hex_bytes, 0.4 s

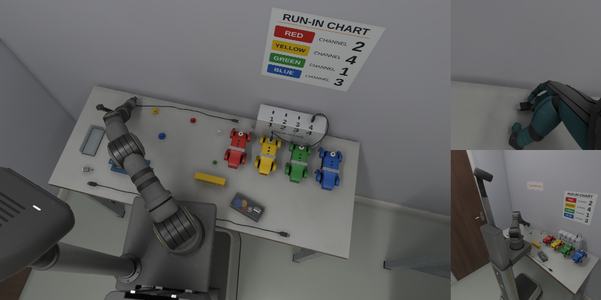R -432 1224 712, -38 86 33, 64 0 77, 32, tips 13 8 93, 13 69 93, 6 36 63. Base. Camera 1245, 0 92 38, 100 0 0

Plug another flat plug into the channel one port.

7BA8637B68408B077BCB38108987E98137837EA8008007F0800800800
